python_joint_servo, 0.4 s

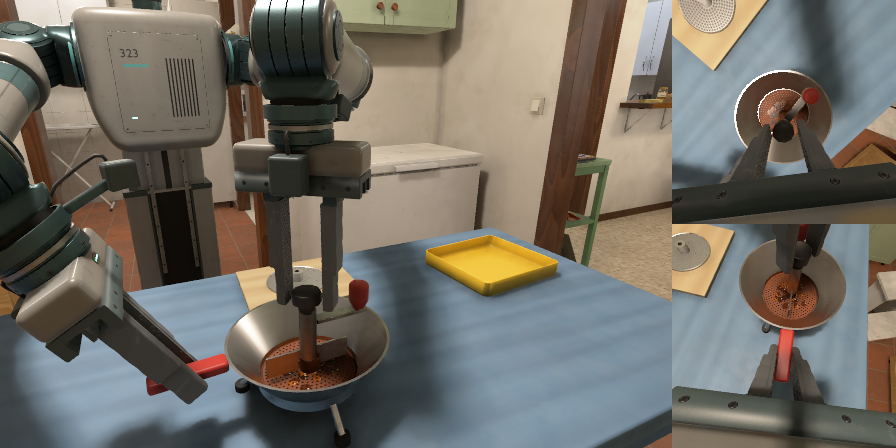R joints 61 14 -38 57 -112 91 -62, 775 -92 71, 2 50 -86, 100 -3 0, 22. L joints 82 4 -73 46 -108 96 174, 780 42 131, 0 0 -100, 72 70 0, 42. Torso joints 750. Base. Camera 1139 -117 346, -83 45 -32, 48 87 -1
right.servo_j([1.067, 0.250, -0.664, 0.994, -1.952, 1.595, -1.080])
right.gripper.move(0.022)
left.servo_j([1.433, 0.065, -1.268, 0.805, -1.877, 1.677, 3.041])
left.gripper.move(0.042)
torso.move(0.750)
base.move(0.000, 0.000, 0.000)

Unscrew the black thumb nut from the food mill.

right.servo_j([1.067, 0.249, -0.663, 0.993, -1.952, 1.595, -1.076])
right.gripper.move(0.000)
left.servo_j([1.447, 0.071, -1.313, 0.816, -1.838, 1.656, 2.364])
